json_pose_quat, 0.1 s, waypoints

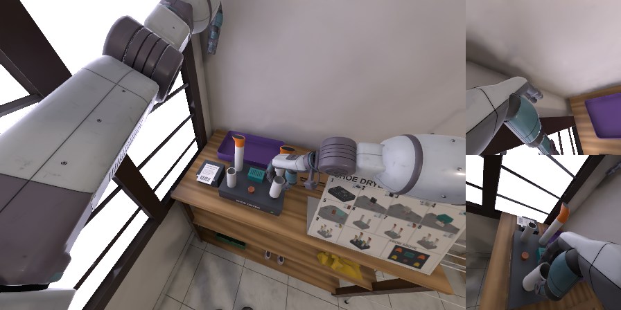R 475 -203 195, 0 0 -100, 81 59 0, 33, tips 22 29 153, 34 83 155, 9 82 155. L 923 46 550, -26 23 -94, -96 -4 26, 119, tips 21 14 152, 30 -130 154, 6 -130 154. Base. Camera 132 -4 711, 69 -3 -72, -5 -100 0
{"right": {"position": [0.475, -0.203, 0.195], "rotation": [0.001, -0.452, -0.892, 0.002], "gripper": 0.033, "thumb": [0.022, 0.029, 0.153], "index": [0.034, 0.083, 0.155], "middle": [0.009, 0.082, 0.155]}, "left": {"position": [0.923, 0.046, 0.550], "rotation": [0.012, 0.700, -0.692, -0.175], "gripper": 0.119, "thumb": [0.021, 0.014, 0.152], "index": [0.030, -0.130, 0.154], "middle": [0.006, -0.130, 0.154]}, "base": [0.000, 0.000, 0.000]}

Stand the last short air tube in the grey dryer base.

{"right": {"position": [0.475, -0.204, 0.197], "rotation": [0.000, -0.452, -0.892, 0.001], "gripper": 0.018, "thumb": [0.023, 0.050, 0.148], "index": [0.032, 0.073, 0.152], "middle": [0.008, 0.072, 0.151]}, "left": {"position": [0.924, 0.047, 0.548], "thumb": [0.021, 0.013, 0.152]}, "base": [0.000, -0.001, 0.000]}
